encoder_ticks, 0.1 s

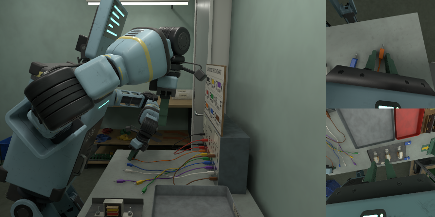R joints 149 61 -96 104 -60 115 -131, 396 -344 350, -12 1 -99, -1 -100 0, 25. L joints 101 43 -105 131 95 -92 -117, 236 203 16, -45 21 -87, 44 90 -1, 25. Torso joints 442. Base. Camera 399 -988 508, 0 98 -19, 100 0 0
3743,2745,960,3228,1361,3360,557,25,3194,2541,858,3543,3129,1003,716,25,442,0,0,2048

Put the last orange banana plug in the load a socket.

3743,2745,960,3228,1361,3360,557,25,3195,2540,856,3546,3124,1003,722,0,442,0,0,2048
